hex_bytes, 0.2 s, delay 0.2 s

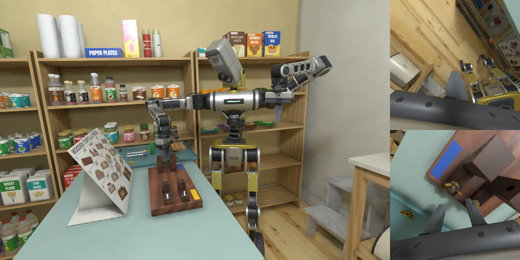R -175 367 1050, 0 100 1, -35 0 -94, 46. L 373 151 911, 0 100 0, -77 0 63, 0. Base. Camera 439, -1 20 98, 100 4 0

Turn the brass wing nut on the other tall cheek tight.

7888817FE800800800957800800800800800800FFF800800800
